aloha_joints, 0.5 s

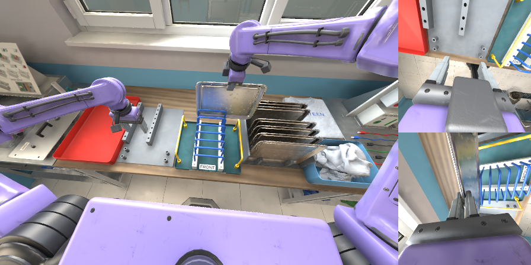R joints 141 12 41 87 -30 -68 -24, 585 -84 1165, 31 0 -95, -95 0 -31, 10. L joints 138 72 39 122 -52 -94 71, 419 310 1040, 0 0 -100, -1 -100 0, 70. Torso joints 828. Base. Head 5 58. Camera 119 6 1530, 53 5 -85, 9 -100 0
[2.408, 1.250, 0.676, 2.135, -0.916, -1.644, 1.245, 0.75, 2.460, 0.209, 0.711, 1.523, -0.521, -1.178, -0.417, 0.10, 0.828, 0.000, 0.000, 0.000, 0.086, 1.012]

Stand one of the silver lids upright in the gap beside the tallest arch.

[2.407, 1.249, 0.677, 2.135, -0.916, -1.642, 1.246, 0.75, 2.339, 0.033, 0.726, 1.431, -0.545, -1.092, -0.362, 0.00, 0.828, 0.000, 0.000, 0.000, 0.086, 1.011]
